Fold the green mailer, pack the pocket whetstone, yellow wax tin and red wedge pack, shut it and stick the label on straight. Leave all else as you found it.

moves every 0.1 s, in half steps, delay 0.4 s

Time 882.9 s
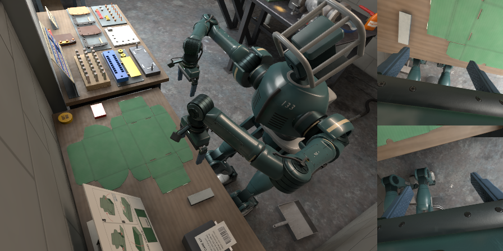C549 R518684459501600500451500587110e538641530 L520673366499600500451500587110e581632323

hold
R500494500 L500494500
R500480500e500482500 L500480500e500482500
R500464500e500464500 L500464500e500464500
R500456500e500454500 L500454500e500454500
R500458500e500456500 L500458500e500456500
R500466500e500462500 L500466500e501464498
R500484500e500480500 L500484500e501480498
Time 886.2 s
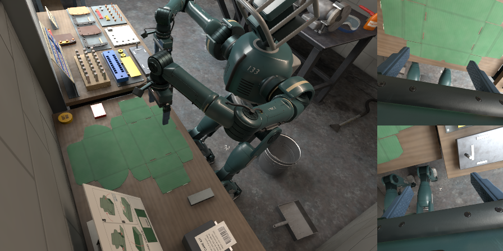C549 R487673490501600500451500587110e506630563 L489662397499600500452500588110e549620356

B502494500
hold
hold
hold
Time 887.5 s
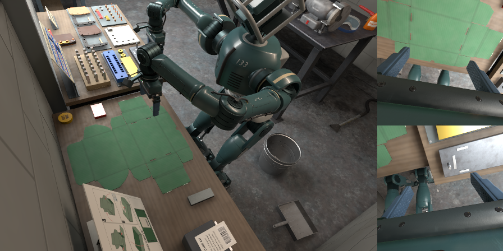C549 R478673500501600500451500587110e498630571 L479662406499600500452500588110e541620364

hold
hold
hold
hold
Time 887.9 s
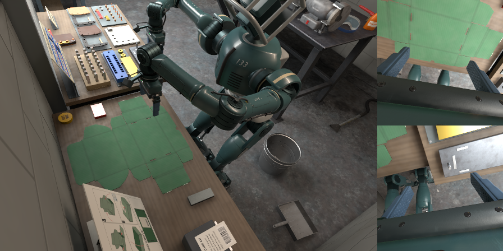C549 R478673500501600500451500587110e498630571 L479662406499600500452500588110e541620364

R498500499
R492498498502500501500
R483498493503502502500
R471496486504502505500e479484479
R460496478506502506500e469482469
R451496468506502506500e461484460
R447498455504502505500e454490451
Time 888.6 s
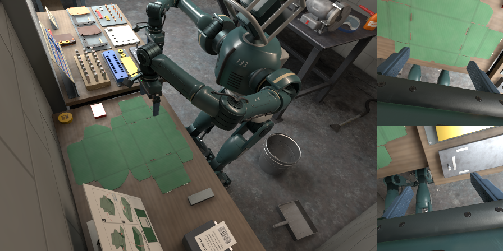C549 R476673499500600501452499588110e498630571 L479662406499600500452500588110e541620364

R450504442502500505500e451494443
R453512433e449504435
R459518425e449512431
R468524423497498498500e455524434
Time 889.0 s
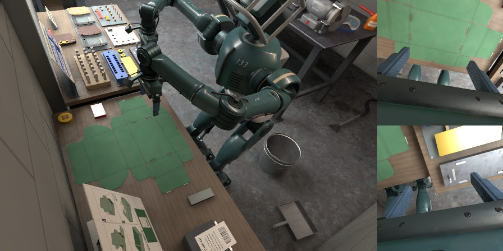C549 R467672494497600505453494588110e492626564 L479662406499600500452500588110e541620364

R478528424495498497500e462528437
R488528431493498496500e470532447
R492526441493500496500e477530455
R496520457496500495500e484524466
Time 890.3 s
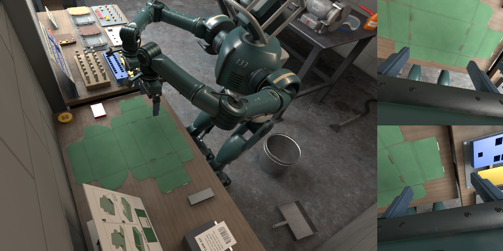C549 R455682463500600500452500588110e472635536 L479662406499600500452500588110e541620364

R475516470500500500481 L504544431500500500476
R475516470 L504542431
R474516469499500502481 L504542431500500500479
R474516469 L504542431
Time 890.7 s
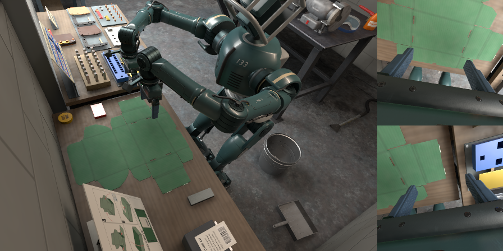C549 R453683460500600500452500588088e471635533 L480665401499600500452500588092e542622361

R474516469500500500481 L504542431500500500480
R474518472 L504540431
R476518473500500500481 L504542431499500497481
R478516474 L505542434
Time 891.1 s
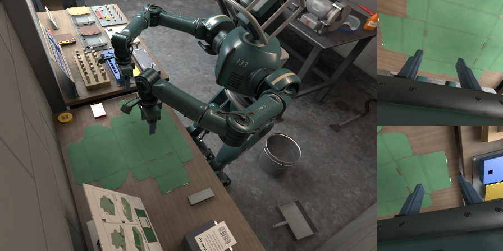C549 R448687454500600500452500588060e470637526 L480674387499600500452500588060e548628354

R480516475499500502468 L504542436500500500469
R482516479 L504538443
R483518481 L503536449
R479528479 L503544454
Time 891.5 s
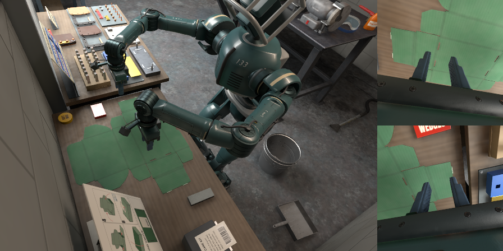C549 R443690447500600500452500588032e468638518 L481683372500600500452500588031e553633349

R477542476 L505558455
R481558485 L505570466
R489572496 L503574481
R495552502 L501552494
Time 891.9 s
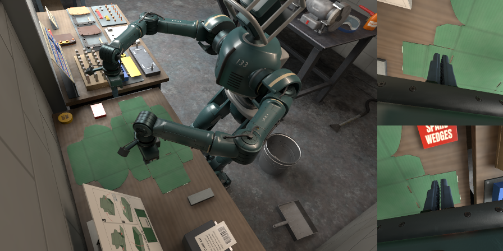C549 R438694442500600500452500588000e468640512 L481691359500600500452500588000e556637346

R499522502 L501522498
hold
hold
R510522487 L503520490
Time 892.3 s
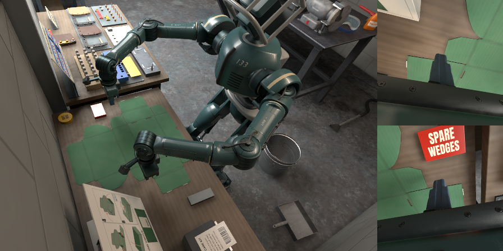C549 R435706439500600500452500588000e468645507 L482705352500600500452500588000e557644345

R516544475501498498500 L507542479
R513548480 L507546483
R505534491 L500532496
R502518501 L499516502
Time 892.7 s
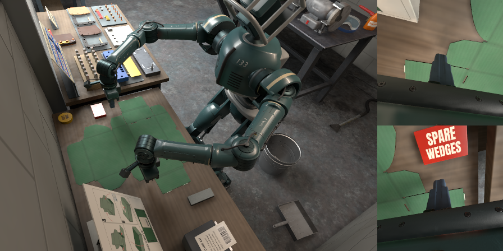C549 R434708439500600499452500588000e468646507 L482708352500600500452500588000e557645345

hold
hold
R509508489 L492508514
R514502478 L486504524
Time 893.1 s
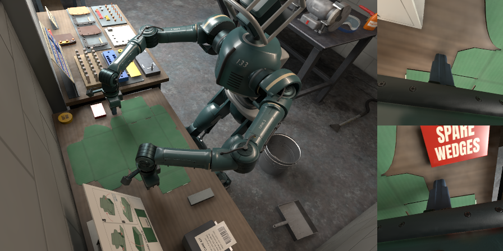C549 R437716436501600500451500587000e469650503 L483715349500600500452500588000e558648345

R518502471 L483502531
R513502477 L485502526
R508498486 L492498514
R507490488 L494490510
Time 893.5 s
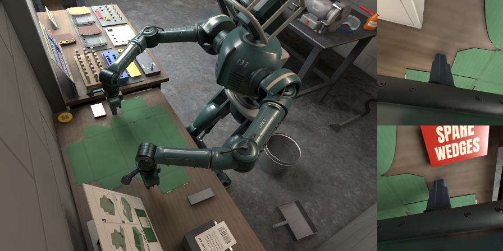C549 R437716435500600500452500588000e469650503 L483715350500600499452501587000e557648346

R509470484 L492470514
R509458484 L493458517
R503490499 L501492503
R494534515 L508534486
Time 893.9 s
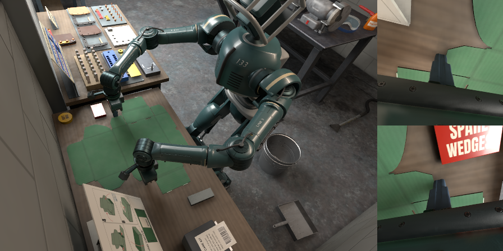C549 R439716432500600501452499588000e469650500 L481715352501600499451501587000e555648347

R495536509498500499500 L504538493
R502512492497500501500 L495510509502500501500
R509488484489500496500 L491488516510500506500
R507478488479500488500 L493478512521500512500
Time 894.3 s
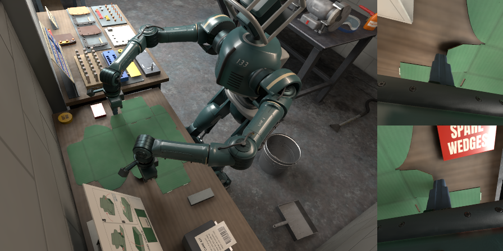C549 R439713432500600500451500587000e469648500 L481712353500600499452501588000e555646347

R510470483472500484500 L490470517528500516500
R512472482470500483500 L488470521530500517500
R514476478469498483500 L486474524530500517500
R515480474470498483500 L485478526530500517500e519504490
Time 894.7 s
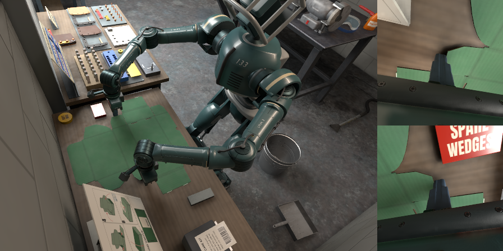C549 R439715432502600495452505588000e469650502 L481714353498600504452495587000e556648346

R517484470477500487500 L484484528523500513500
R516486472488500493500 L485488526512500507500
R516484472497500498500 L483486530503500502500
R517486469505500503500 L482486533497500498500
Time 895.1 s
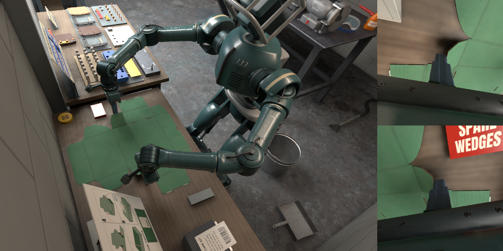C549 R441708429513596475454528584000e469651509 L479708356487596524453473584000e561649343

R518490464510500506500 L480490537490500494500
R521494459514500508500 L479494538486500492500
R522504460516500509500 L478504540484500491500
R522514460514500508500 L478514540486500492500
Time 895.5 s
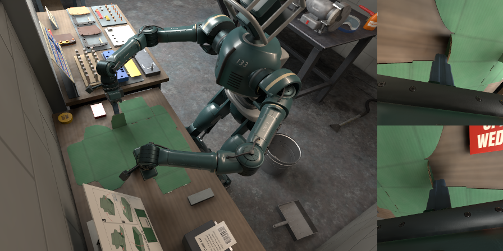C549 R444705423517593468455536582000e469653508 L476705362483593531455464582000e561649343

R521524462509500505500 L479524538491500495500
R519532465505500503500 L480532532496500500500
R517540470 L484540528498500499500
R513542477 L487542523
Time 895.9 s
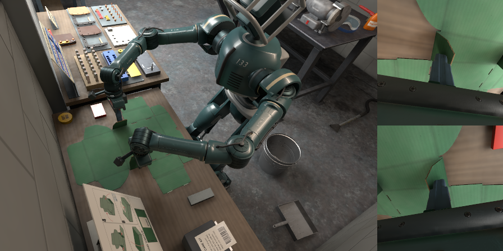C549 R449705415512597479453524585000e469650498 L472705370489597521453476585000e554647348

R507528488 L492528514
R501504498 L499504502
R494476510505500503500 L505476491493502496500
R488444525514500508500 L515444476486500492500
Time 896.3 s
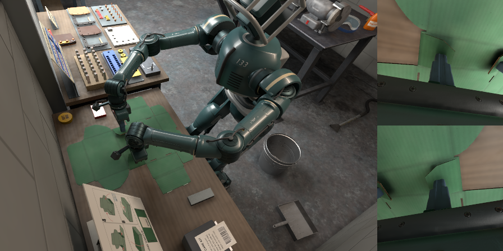C549 R452711408510598482452520586000e472652489 L468711376490598518453479586000e547649354

R488426539522502514500 L526426469477500487500
R498434545526500515500e494446506 L538436473474500485500
R526464556518500508500e489460537 L561466493483500490500
R557492566e484484571 L587492512493500496500
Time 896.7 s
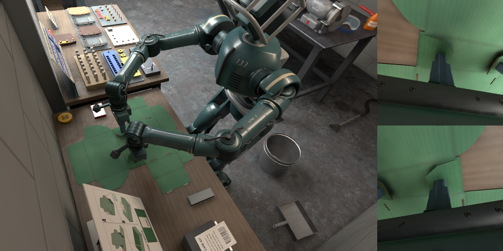C549 R453712408509598484452519586000e472652488 L468712377492598516453482586000e546649355

R570510576e485504585 L602508518
R567512581500500500500 L606514515
R560514586 L606514506
R552514591 L607512497
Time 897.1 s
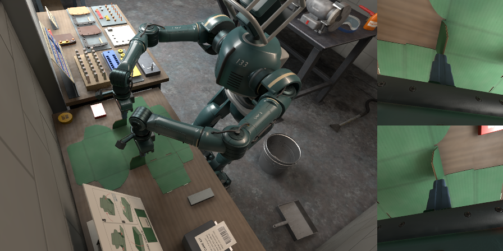C549 R453700417500600499451501587000e470641491 L476699373499600500452500587000e549640351

R549512593 L605512492
R545512591 L603512491
R542520585 L594518491e584500476
R535530572 L580528492
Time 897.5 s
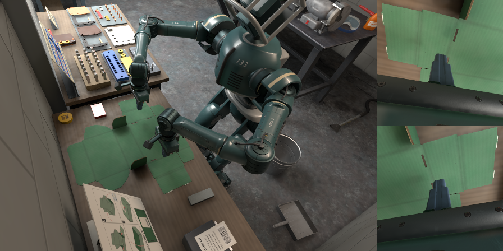C549 R469702437499600500452500588000e468642510 L501701375499600499452500588000e565640340

R521544544 L548544497
R508554518 L519554499
R501550503 L503550499
R500536500 L499534502
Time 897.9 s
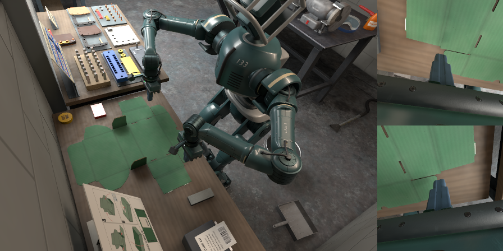C549 R478706456500600500452500588000e470643529 L522705373499600500452500588000e584640334

R501518498 L499516502
L500506500
hold
hold
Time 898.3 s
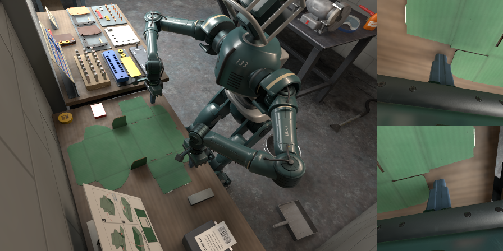C549 R480716460500600500452500588000e472648534 L526715373500600500452500587000e589644333

R508506486500498500500 L495504513
R516502475e491496475 L493502526
R518502471 L491502529
R514502478 L491502520
R508498486 L493498512
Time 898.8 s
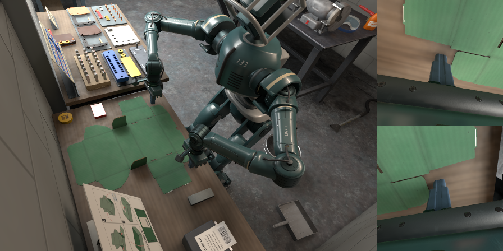C549 R480716460500600500452500588000e472648534 L526716373500600500452500587000e588645333

R508490486 L493490512
R510470483 L491472516503500502500
R510458483 L490460517
R502492497 L498492503
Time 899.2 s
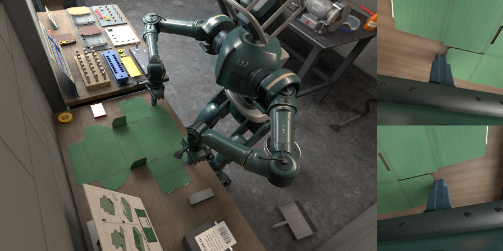C549 R482716456500600501451499587000e471648529 L525716376500600499451501587000e585645334

R492534514 L509532489
R496536507 L505536496
R505512491497500498500 L493512508503500502500
R509488484490500494500 L490490513510500506500
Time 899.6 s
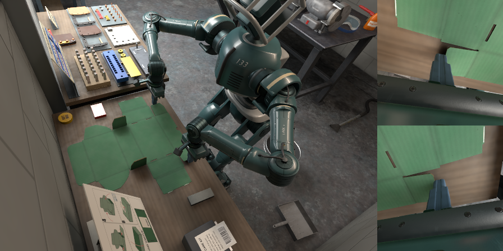C549 R482711455499600502451498587000e470646528 L525711377501600498451502587000e584643334

R509478484479500488500 L491476516521500512500
R510470483472500484500 L489468519527500517500
R512470479469498483500 L488470521531500517500
R515474476469498483500 L486476524531500517500
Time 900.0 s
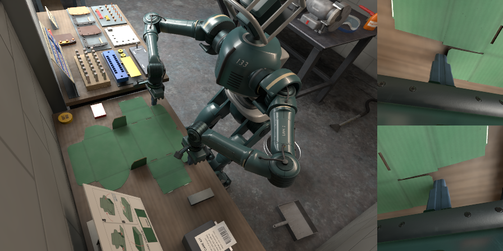C549 R482716456500600500451500587000e471648530 L525716376500600500451500587000e585645334

R516480475470500483500 L485480526530500517500
R517486473477500487500 L483486530523500513500
R515488474486500492500 L484486525514500508500e501494498
R516484472497500498500 L484486528503500502500
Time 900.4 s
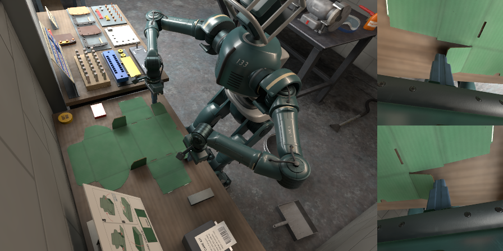C549 R483710454509598484452519586000e474648538 L524710378491598516452482586000e593645332

R517486469505500503500 L483486531494500499500
R519488462510500506500e478488437 L481490535490500494500
R522494460514500508500e476486427 L477494537486500492500
R522502457514500508500 L476504539484500491500
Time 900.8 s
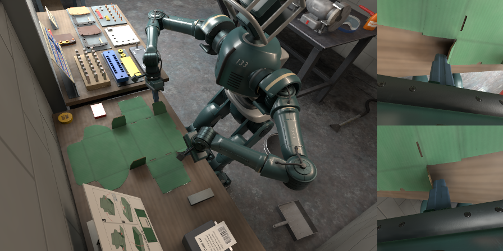C549 R486707449518593468454536581000e475649542 L521706384483593532454464581000e597645332

R522514460514500508500 L476514539486500492500
R521524462 L479526538491500495500
R519532465503500502500 L482534533
R517540470502500501500 L483540530
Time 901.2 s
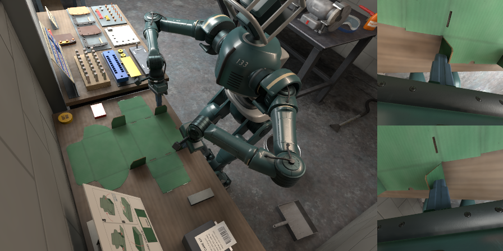C549 R490704442514596475453529583000e471647530 L517704391486596525453471584000e586643333

R513540477 L487540523500500500500
R509528489 L492526514
R501504498 L498504503500500500500
R494476510507500504500 L504480493497500498500
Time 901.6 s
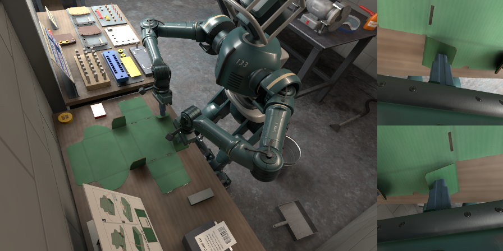C549 R495709434511598482452521585000e469649516 L512709399490598518452479585000e572645337

R486442524514500508500 L512452479490500494500
R479426525521502512500 L518434471481500489500
R478436515524502514525 L520434472475500488513
R480462491517500510500 L522448480476500498500
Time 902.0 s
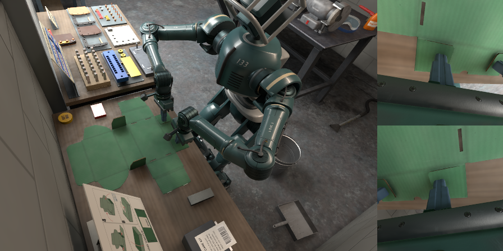C549 R496714431510598482452520585000e469651512 L511713401490598517452480585000e569647339

R483484470507500504536 L525464489481500510518
R481496455 L525474496482500520500
R480502450500500500532 L523482499484500525510
R482504451 L519500499488500521500
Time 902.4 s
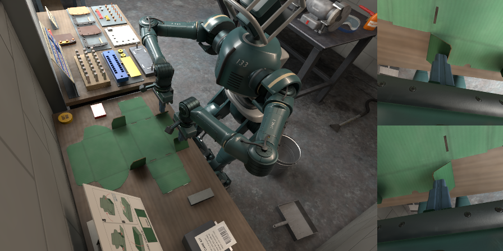C549 R492701435502600496451504587003e468642509 L514702397497600504451495587000e567639339

R482506454500500500529 L513514498492500514500e509502496
R483508456 L505514498e504500497
R486510463500500500525
R489516471 L499500502500500500500
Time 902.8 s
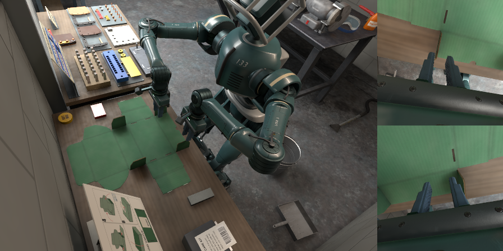C549 R489699428500600500451500587035e469641500 L519696395486599492451500587022e570635338

R490522476499500502521
R495526484
R498530492500498500519 L500500500
R499534497500498500500
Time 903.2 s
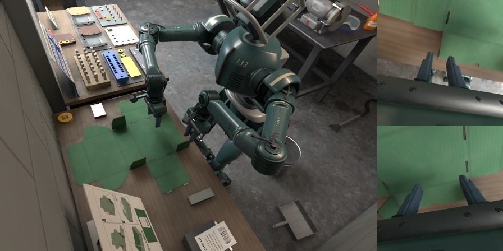C549 R485701418501600500451500587075e470642492 L521697395478597487451500587026e572635338

R498534499
R500520500
R500506500
hold
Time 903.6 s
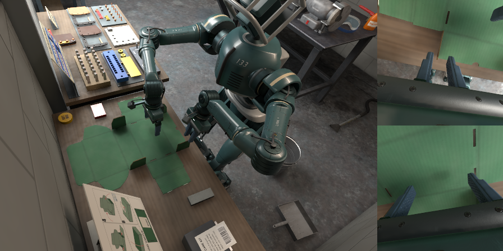C549 R484706414500600500451500587105e471644488 L521697395478597487451500587026e571635338

hold
R500516500 L497514498500500500495
R497532501 L491528495
R496540500 L490534494500500500492
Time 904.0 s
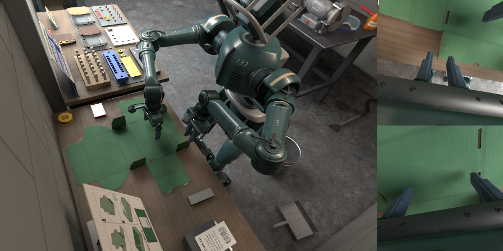C549 R483711414500600500451500587110e471647488 L521697395478597487451500587026e571635338

R496536500 L491532495
R498526499 L495518497
hold
hold
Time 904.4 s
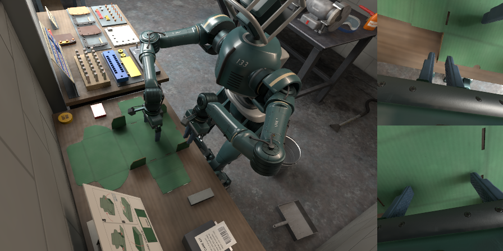C549 R483715414500600500451500587110e472648488 L520701394478597487451500587017e571636338

L499502497500500500493
hold
L498502499500500500497
hold
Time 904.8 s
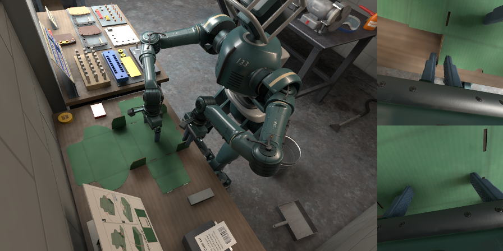C549 R483715414500600499451501587109e472649487 L519704394477597487451500587016e570639338

L495498497501500498497
L484490491504500497500
L472482484505500496500
L467480482508500486500
